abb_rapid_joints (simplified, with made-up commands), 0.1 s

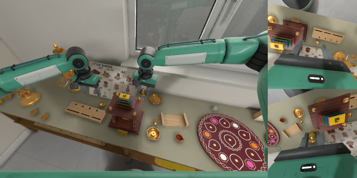R joints 102 25 -105 106 98 -76 98, 528 -50 324, -1 1 -100, 33 94 1, 28. L joints 81 51 -79 116 86 -96 51, 519 223 330, 0 0 -100, 24 97 0, 70. Torso joints 743. Base. Head 0 47. Camera 136 1 773, 68 0 -73, 0 -100 0
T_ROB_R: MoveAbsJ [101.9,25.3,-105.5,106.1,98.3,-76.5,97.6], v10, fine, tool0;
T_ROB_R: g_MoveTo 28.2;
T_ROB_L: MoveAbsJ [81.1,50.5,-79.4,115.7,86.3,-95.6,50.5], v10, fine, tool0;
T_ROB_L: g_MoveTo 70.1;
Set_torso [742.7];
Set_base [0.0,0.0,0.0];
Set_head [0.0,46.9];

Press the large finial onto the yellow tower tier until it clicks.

T_ROB_R: MoveAbsJ [100.8,18.2,-104.3,99.8,98.6,-76.8,104.2], v300, fine, tool0;
T_ROB_R: g_MoveTo 0.0;
T_ROB_L: MoveAbsJ [80.5,55.7,-78.5,116.5,86.7,-95.4,46.4], v300, fine, tool0;
Set_head [-0.1,46.9];
